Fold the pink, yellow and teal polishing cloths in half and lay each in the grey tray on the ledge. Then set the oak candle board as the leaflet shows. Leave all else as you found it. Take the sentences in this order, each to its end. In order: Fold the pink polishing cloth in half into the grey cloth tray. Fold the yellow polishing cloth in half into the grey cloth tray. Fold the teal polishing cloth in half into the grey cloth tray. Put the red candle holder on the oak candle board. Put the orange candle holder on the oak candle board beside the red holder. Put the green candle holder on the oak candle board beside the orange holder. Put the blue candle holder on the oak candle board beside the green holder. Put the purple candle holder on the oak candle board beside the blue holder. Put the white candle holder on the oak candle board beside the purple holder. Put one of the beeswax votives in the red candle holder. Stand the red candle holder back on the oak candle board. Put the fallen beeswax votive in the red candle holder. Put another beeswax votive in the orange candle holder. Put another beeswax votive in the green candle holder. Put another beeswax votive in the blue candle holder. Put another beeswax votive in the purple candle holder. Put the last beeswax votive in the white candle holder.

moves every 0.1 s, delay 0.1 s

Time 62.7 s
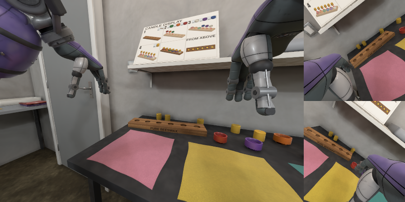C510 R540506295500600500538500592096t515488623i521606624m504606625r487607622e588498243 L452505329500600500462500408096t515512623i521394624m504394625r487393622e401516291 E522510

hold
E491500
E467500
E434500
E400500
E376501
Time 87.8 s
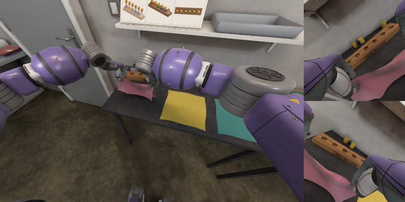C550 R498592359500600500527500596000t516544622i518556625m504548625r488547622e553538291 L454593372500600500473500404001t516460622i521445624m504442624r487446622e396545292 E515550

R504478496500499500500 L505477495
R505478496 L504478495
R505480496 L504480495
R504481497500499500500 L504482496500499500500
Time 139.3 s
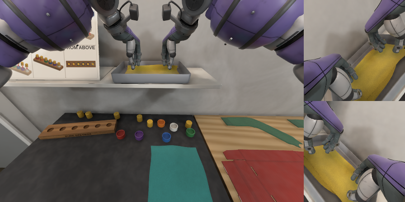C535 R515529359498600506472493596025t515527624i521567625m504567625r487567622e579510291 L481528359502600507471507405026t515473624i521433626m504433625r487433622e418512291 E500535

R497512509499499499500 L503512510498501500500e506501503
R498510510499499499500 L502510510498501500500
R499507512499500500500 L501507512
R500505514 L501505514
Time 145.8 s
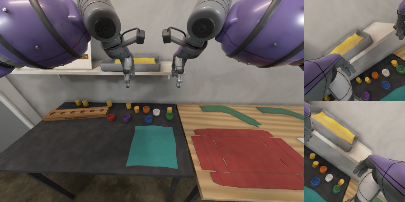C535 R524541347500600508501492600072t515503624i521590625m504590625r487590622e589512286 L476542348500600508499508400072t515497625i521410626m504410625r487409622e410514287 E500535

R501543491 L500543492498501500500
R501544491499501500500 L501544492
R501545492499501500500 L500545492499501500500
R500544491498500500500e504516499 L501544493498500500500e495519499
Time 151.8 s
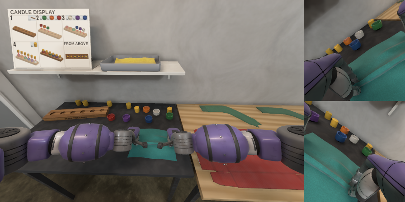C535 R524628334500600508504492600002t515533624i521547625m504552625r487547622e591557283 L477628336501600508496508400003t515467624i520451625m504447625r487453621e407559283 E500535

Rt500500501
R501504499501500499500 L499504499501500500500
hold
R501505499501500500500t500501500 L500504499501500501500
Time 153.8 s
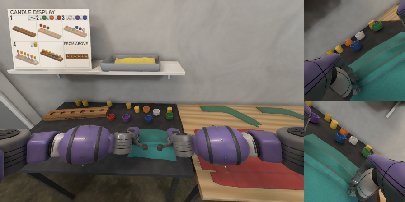C535 R524628334500599510504490599000t514533624i520547624m504550625r487547622e591557283 L477628336500599511496511401000t515465623i521451625m504449624r487453621e407559283 E500535

R501493500 L500493500
R500490500 L499489500
R500488500 L499487500
R500488500499500500500 L500488500499500500500
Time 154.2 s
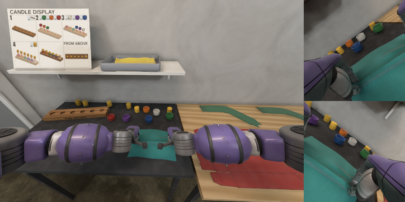C535 R524625333500599510504490599000t514533624i520547625m504550625r487547622e592556283 L477625335500599510496510401000t515465623i521451625m504450624r487453621e406558283 E500535

R501488500 L501489500e499491502
R501489500 L500488500e499491502
R500489500 L500488500e498492501
R499489500499500500500 L500490500499500500500
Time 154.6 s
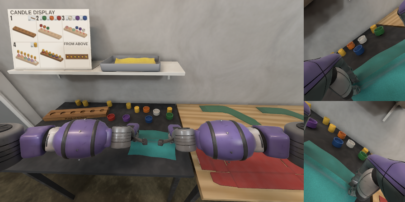C535 R524620333500600509504491599000t514533624i520547625m504550625r487547622e593553283 L477620335500600510496510401000t515465623i521451625m504450624r487453621e406555283 E500535

R500491501 L500491501
R500495500 L500495500
R500498500 L500498500
R500499500
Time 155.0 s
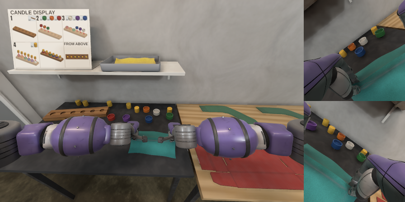C535 R524617334500600509504491600000t514533624i520547625m504549625r487547622e593551283 L477617335500600509496509400000t515465623i521451625m504450624r487453621e405553284 E500535

hold
hold
R500493500 L500493500
R500485500499500500500 L500484500499500500500
R500475500 L499474500
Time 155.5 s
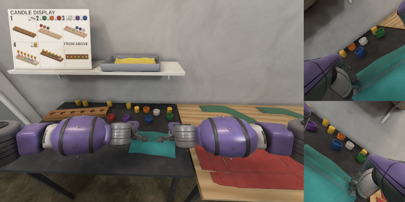C535 R524616333500600509504491600000t514533624i520547625m504549625r487547622e594551283 L477616336500600509496509400000t515465623i521451625m504450624r487453621e405553284 E500535

R500469500498500499500 L500469500499500500500
R500464500e503478503 L500465500498500500500e497479503
R500465500499500500500e503478502 L500465500e498478503
R500465501499500500500 L500465500e498480502
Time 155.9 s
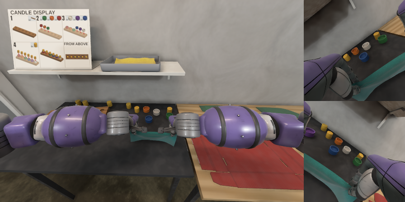C535 R524604333501600507504493600000t514533624i520547625m504549625r487547622e595544284 L477604336500600507496507400000t515465623i521451625m504450624r487453621e404546284 E500535

R500465501499500500500 L500465500499500500500e500482502
R500465501 L499465500499499500500e499482501
R500465501500499500500 L499465500e500483501
R500465501 L499465500e501482501
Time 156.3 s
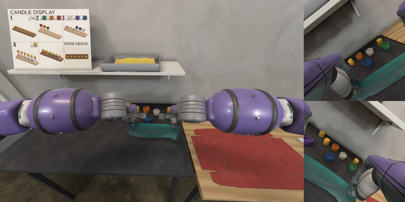C535 R524589334500600506504494600000t514533624i520547624m504549625r487547622e596535284 L477588335500600506496506400000t515465623i521451625m504450624r487453621e403538285 E500535

R500465501 L499465500501499500500e499483500
R500465502501499500500 L500465500e500483500
R499465502 L500465500e501481500
R500465501 L500464501e501483500
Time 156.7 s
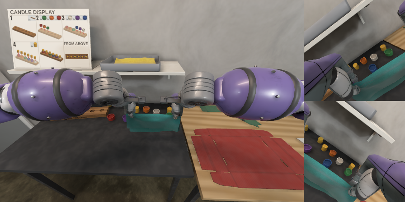C535 R524573334500600507502493600000t514533624i520547625m504549625r487547622e596528284 L477573335501600507497507400000t515465623i521451625m504450624r487453621e403531285 E500535

R499465501 L499465501501499501500e501485500
R499465501501499500500 L499465500e503482500
R499464502 L499464500501499500500
R500465501501499500500 L500466500
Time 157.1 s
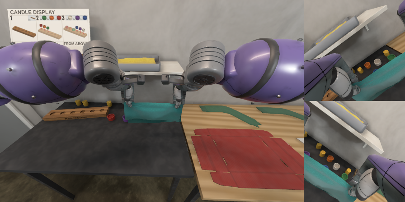C535 R524558335500600508502492600000t514533624i520547625m504549625r487547622e595521284 L476558336500600508498508400000t515465623i521451625m504450624r487453621e404523285 E500535

R500464500 L500465500501499500500
R499466500502500500500 L499466499502500500500
R500466500503500500500 L499465499503500500500
R499465498503500499500 L499465498503500500500e503483497
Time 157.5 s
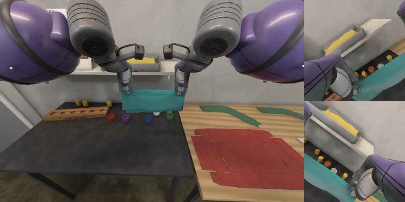C535 R523543335500600509501491600000t514533624i520547625m504549625r487547622e594514283 L476543335500600510499510400000t515465623i521451625m504450624r487453621e405516285 E500535

R500464498503500499500 L500465498503500500500e503481496
R499465498503500500500 L499465498503500500500
R500467498503500500500 L499466498503500500500
R500465498504500500500 L499464498504500500500
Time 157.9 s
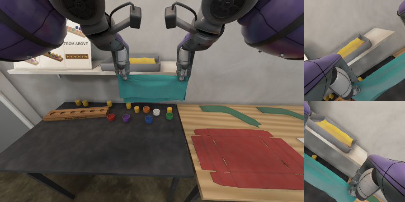C535 R523528334500599514501486599000t514533624i520547625m504549625r487547622e592507282 L476528335500599514499514401000t515465623i521451625m504450624r487453621e407509283 E500535

R500465498504500500500 L500465498503500500500
R499465498503500500500 L499466498503500500500
R499465498503500500500 L499465498504500500500
R499466498504500500500e494482494 L499466498504500500500e506482494
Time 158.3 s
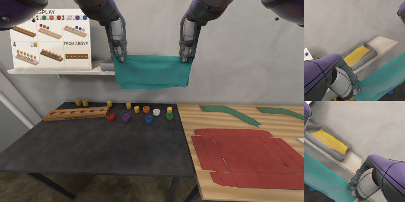C535 R523513334500598519501481598000t514533624i520547625m504549625r487547622e589501281 L476513334501598519499519402000t515465623i521451625m504450624r487453621e409503282 E500535

R500466497504500500500 L500466498503500500500
R500468497503500500500 L500468498503500500500
R500471498503500500500 L500471498503500500500
R500479499 L499479499
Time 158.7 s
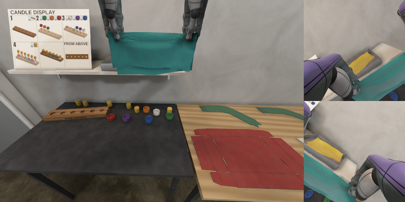C535 R523497333500597524501476597000t514533624i520547625m504550625r487547622e586493278 L475497333501597524499524403000t515465623i521451625m504450624r487453621e413495280 E500535

R500486500 L500486499502500500500
R500493500501500500500 L500493500
hold
hold
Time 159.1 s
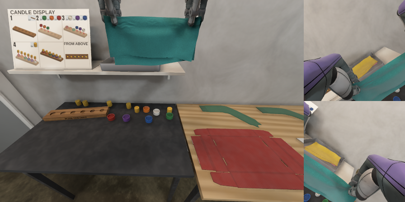C535 R523492333500597526501474597000t514533624i520547625m504550625r487547622e584491278 L475492333500597526499526403000t515465623i521451625m504450624r487453621e414493279 E500535

hold
hold
B505504500
B514510500
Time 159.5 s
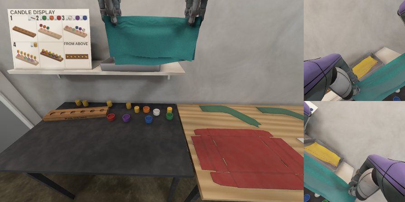C535 R523492333500597526501474597000t514533624i520547625m504550625r487547622e585491278 L475492333500597526499526403000t515465623i521451625m504450624r487453621e414493279 E500535

L498501502 B524518500
B533525499
B540530499
B544533499
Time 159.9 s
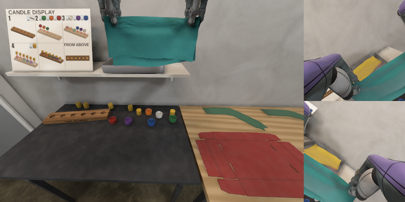C535 R523492333500597526501474597000t514533624i520547625m504550625r487547622e584491278 L475492333500596526499526404000t515465623i521451625m504450624r487453621e413493280 E500535

B545533499
B541530499
B536527500
B529522500
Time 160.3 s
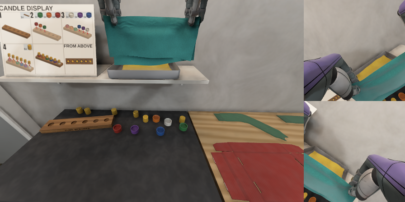C535 R523492333500597526501474597000t514533624i520547625m504550625r487547622e585491277 L475492333501597526499526403000t515465623i521451625m504450624r487453621e414493279 E500535

B520515500
B510507500
hold
hold
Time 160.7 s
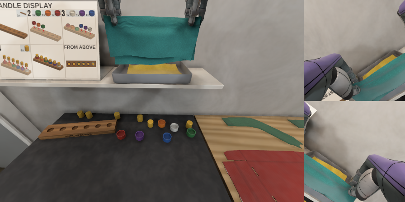C535 R523492333500597526501474597000t514533624i520547625m504550625r487547622e585491277 L475492333501597526499526403000t515465623i521451625m504450624r487453621e414493279 E500535

hold
hold
hold
hold
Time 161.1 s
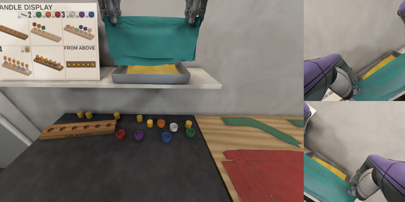C535 R523492333500597526501474597000t514533624i520547625m504550625r487547622e585491278 L475492333501597526499526403000t515465623i521451625m504450624r487453621e414493279 E500535

hold
hold
hold
hold
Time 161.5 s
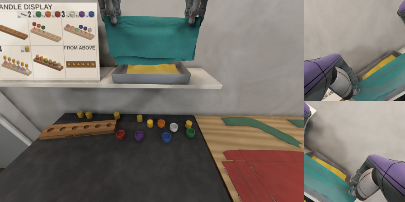C535 R523492333500597526501474597000t514533624i520547625m504550625r487547622e585491278 L475492333500597526499526403000t515465623i521451625m504450624r487453621e414493279 E500535

hold
hold
hold
R500501503 L500501503
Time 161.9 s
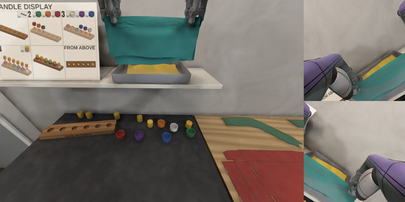C535 R523492333500597526501474597000t514533624i520547625m504550625r487547622e585491278 L475492333500597526499526403000t515465623i521451625m504450624r487453621e414493279 E500535

R500502507499500500500 L500503507499500500500
R500504512498500500500 L500505512498500500500
R500505514498500500500 L500505515498500500500
R500506515498500500500 L499505516498500500500
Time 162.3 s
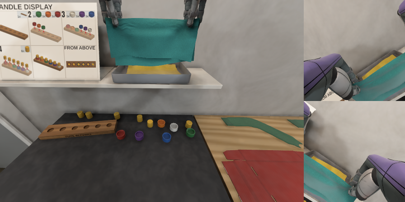C535 R523493335500597525501475597000t514533624i520547625m504550625r487547622e584491279 L475493336501597525499525403000t515465623i521451625m504450624r487453621e414494280 E500535

R500506515498500500500 L499506515498500500500
R500505515498500500500 L499506515497500500500
R500505515498500500500 L500506516
R500506515498500500500 L500506516498500501500
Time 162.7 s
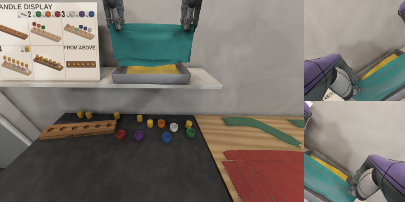C535 R522495342500598521501479598000t514533624i520547625m504550625r487547622e581493281 L475495342501598521499521402000t515465623i521451625m504450624r487453621e417495283 E500535

R500507515498499500500 L500508515498499501500
R500509513498499500500 L499510512497499500500
R500511511497500500500 L500513510497500500500
R500513508497500500500 L500514506497500500500
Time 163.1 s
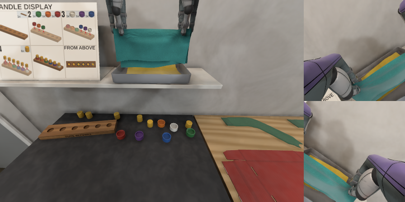C535 R522498348500598518500482598000t514533624i520547625m504549625r487547622e579494283 L475499348500599517500517401000t515465623i521451625m504450624r487453621e419497285 E500535

R500515505497500500500 L500516503498500500500
R500515502498500500500 L499516501498500500500
R500516501498500500500 L499516501497500500500e496506501
R500516501498500500500 L500517502497500500500e497505501
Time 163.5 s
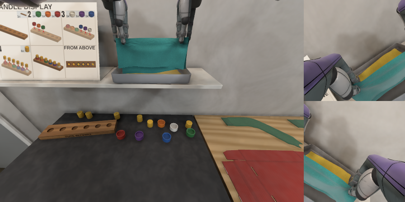C535 R522504350500599514500486599000t514533624i520547625m504549625r487547622e579497285 L475505350500599514500514401000t515465623i521451625m504450624r487453621e419500287 E500535

R500515502497500500500 L500517503498500500500e497507502
R500515504 L500516504498500500500e497508502
R500516505498500500500 L500515505e498507502
R501514505 L500514505499500500500
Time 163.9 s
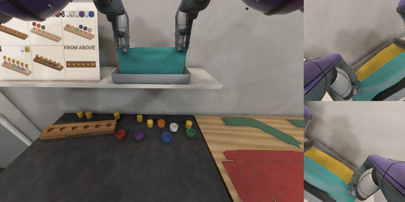C535 R522511351500599510500490599000t514533624i520547625m504549625r487547622e580500286 L475512351500600510500510400000t515465623i521451625m504450624r487453621e418502287 E500535

R500512505499500500500 L500512504
R500508504 L500509503
R500506503 L500506503
L500503502
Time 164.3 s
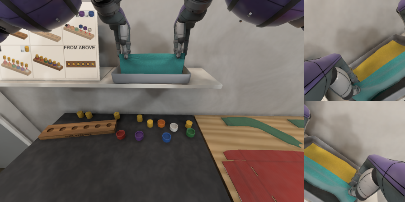C535 R522516353500600509500491600000t514533624i520547625m504549625r487547622e580502287 L475518353500600509500509400000t515465623i521451625m504450624r487453621e417505288 E500535

L500501500
hold
hold
hold
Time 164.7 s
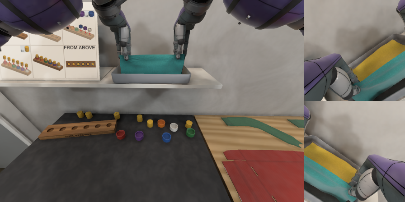C535 R522517353500600509500491600000t514533624i520547625m504549625r487547622e580503287 L475518353500600509500509400000t515465623i521451625m504450624r487453621e417505288 E500535

R500501503 L500501503
R500503506 L500503506
R500505510 L500505509
R500505513 L499506511
R500506514 L499506512
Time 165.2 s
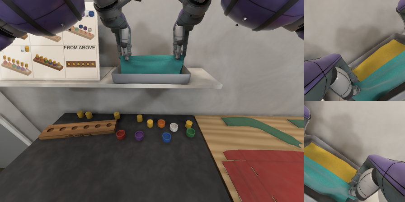C535 R522518356500600509500491600000t514533624i520547625m504549625r487547622e579504289 L475520356500600509500509400000t515465623i521451625m504450624r487453621e418506289 E500535

R500506514 L500506512
R501506513 L500507512
R501507513 L500508512
R501509513 L500508511500500500500
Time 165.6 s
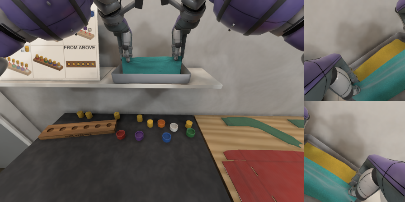C535 R522520361500600509500491600000t514533624i520547625m504549625r487547622e577505290 L475522360500600509500509400000t515465623i521451625m504450624r487453621e420508290 E500535

R500510512 L500508510
R500510511 L500509510
R500510511 L500510510
R500510511 L500509510
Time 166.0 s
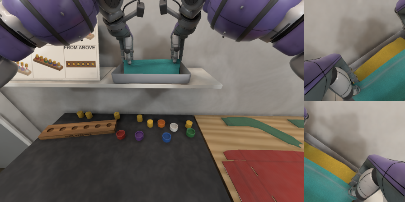C535 R522524366500600509500491600000t514533624i520547625m504549625r487547622e575507291 L475526365500600509500509400000t515465623i521451625m504450624r487453621e421510292 E500535

R500511511 L500509510
R500511510 L500510510
R500511510 L500510510
R500511510 L500510509
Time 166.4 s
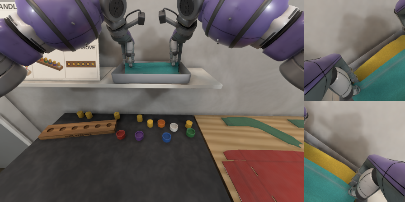C535 R522529371500600509500491600000t514533624i520547625m504549625r487547622e574509293 L475530369500600509500509400000t515465623i521451625m504450624r487453621e423512293 E500535

R500511509 L500510509e502502501
R501510508 L500509508
R501510508 L500507508
R500508506 L500507506
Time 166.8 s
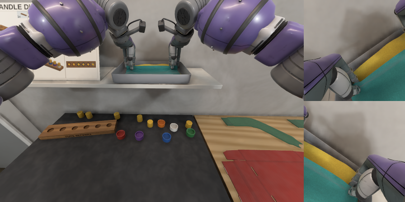C535 R522534375500600509500491600000t514533624i520547625m504549625r487547622e572512294 L475534373500600509500509400000t515465623i521451625m504450624r487453621e424513294 E500535

R500505504 L500504504
R500502502 L499502502
hold
hold
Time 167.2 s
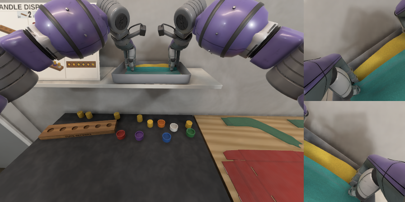C535 R522536377500600509500491600000t514533624i520547625m504549625r487547622e571513295 L475536375500600509500509400000t515465623i521451625m504450623r487453621e425514295 E500535

Ri500493497
Rt501508497i500499499m500502499r500505500 Lt500495499i500502499m500496501r500495501
Rt501500499i500511501m500511500r500510500 Lt500503500i500491501m500489502r499486501
Rt500494500i500516500m500515500r499518500 Lt500508501i500484501m500484502r500484501
Rt500491501i500518501r500513500 Lt500509501i500484501m500487501r501490499
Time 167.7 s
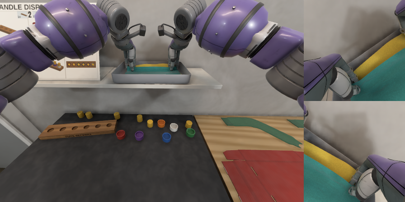C535 R522536377500600509500491600004t515535623i521552625m504555625r487553622e571513295 L475536375500600509500509400005t515465623i521447626m504444625r487445622e425514295 E500535

Ri500513500m500509501r501508499 Li500489499r501491499
Ri500505500r501505500 Li500496499
Rt500499500 Lt500503500
hold
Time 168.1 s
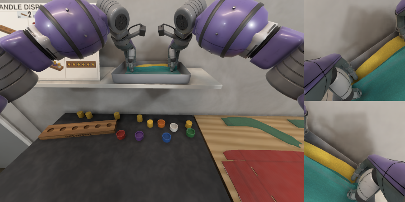C535 R522536377500600509500491600025t515527624i521567625m504567626r488566622e571513295 L475536375500600509500509400024t515472624i521433625m504434625r488433621e425514295 E500535

Rr500501500
Lt499502501
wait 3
R500496503501500500500 L500497503501500500500t499500500
R500491505502500500500 L500493507502500500500
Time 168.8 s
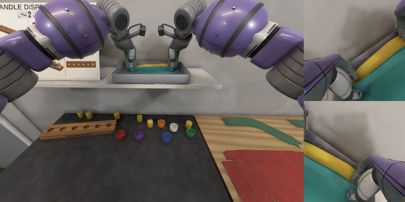C535 R522536377500600509500491600025t515527624i521567625m504567626r488567622e571513295 L475536375500600509500509400026t515474625i521433625m504433625r488433621e425514295 E500535

R500485505504500500500 L500486509503500500500t500499500
R500480504504500500500 L500481508504500500500
R500477501504500500500 L501477504505500500500
R500478497504500500500 L500477500504500500500
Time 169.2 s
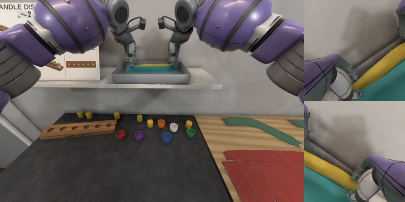C535 R522529379500599514500486599025t515527624i521567625m504567626r488567622e570510295 L475530379500599514500514401025t514474625i521433625m504433625r488433621e427512295 E500535

R500481490503500500500 L500480493503500500500
R501485484502500500500 L500484485502500500500
R500488480 L500488480502500500500
R500490478501500500500 L500489478e485492491
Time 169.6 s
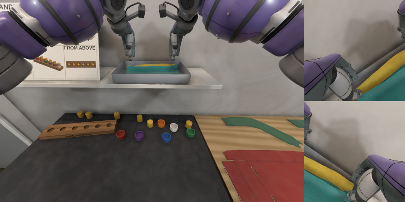C535 R522521374500598518500482598025t515527624i521567625m504567626r488567622e572507293 L475522375500598518500518402025t515473625i521433625m504433625r488433621e426509294 E500535

R499491478 L499491478501500500500e487494493
R500491478501500500500 L500491478e488496493
R500491478 L500491478e488495492
R500492479 L500491478500500500500
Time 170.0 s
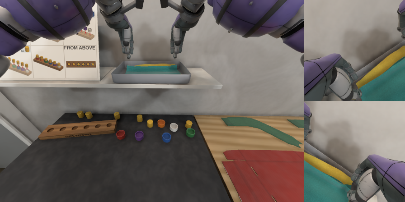C535 R522517365500598520500480598025t515527624i521567625m504567626r488567622e578505290 L475517365500598520500520402025t515473625i521433625m504433625r488433621e421507290 E500535

R500491480500500500500 L500492480501500500500
R500493482 L500492482
R500495487500500500500 L500494487
R500496491 L500496491
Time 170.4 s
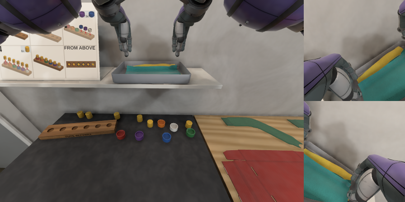C535 R522514357500598521500479598025t515527624i521567625m504567626r488567622e581503287 L475514357500598521500521402025t515473625i521433625m504433625r488433621e416505288 E500535

hold
L500499499
L500500500
hold
R501500499 L500500499
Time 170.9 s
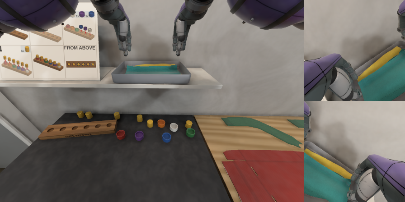C535 R522513355500598520500480598025t515527624i521567625m504567626r488567622e582503286 L475513355500598521500521402025t515473625i521433625m504433625r488433621e416504287 E500535

R506501493 L502501494500501500500
R513501486499500500500 L504501487499502500500
R522502478498500500500 L506502478498503500500
R528503472497500500500 L507503472497504500500
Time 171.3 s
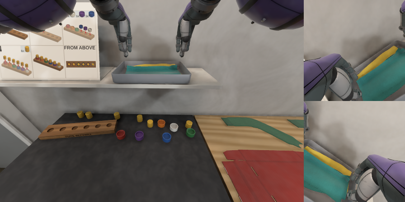C535 R526514351500598520500480598025t515527624i521567625m504567626r488567622e585503285 L476514351500598520498520402025t515473625i521433625m504433625r488433621e415505287 E500535

R530503469497500500500 L508504470497505501500
R531503469497500500500 L508503469497505501500
R531503469497500500500 L509503469497505500500e495496495
R531504469496500500500 L509504469496505500500e495496495
